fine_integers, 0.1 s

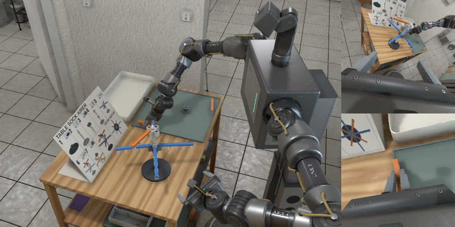R 590 -396 42, 54 -17 -83, -30 -95 0, 12. L 371 323 389, 34 -79 -52, -77 -55 33, 110. Base. Camera 449 1087 1368, 0 -76 -65, -100 1 -1
58977,-39649,4169,28853,-4431,8932,1172,37073,32269,38938,20936,-8469,9034,11000,0,0,0

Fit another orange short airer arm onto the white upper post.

59358,-39485,7628,29183,-3424,9018,0,37046,32291,38944,20936,-8471,9038,11000,1,-4,-5
